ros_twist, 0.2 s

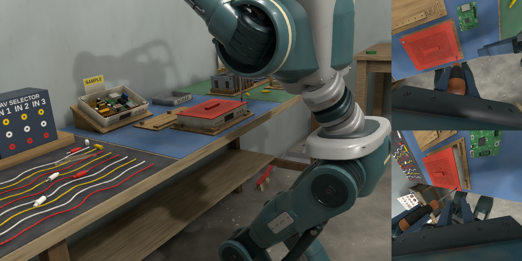R 318 -200 148, -17 66 -73, 0 -74 -67, 21. L 299 -113 203, 0 0 -100, -49 -87 0, 29. Base. Camera -394 969 376, 61 -73 -31, -78 -62 -8

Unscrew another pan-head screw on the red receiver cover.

right_twist: {linear: {x: 0.000, y: 0.000, z: 0.000}, angular: {x: 0.00, y: 0.00, z: 0.00}}
right_gripper: {position: 0.021}
left_twist: {linear: {x: 0.001, y: 0.007, z: -0.002}, angular: {x: 0.05, y: 0.02, z: 2.20}}
left_gripper: {position: 0.000}
cmd_vel: {linear: {x: 0.000, y: 0.000}, angular: {z: 0.00}}
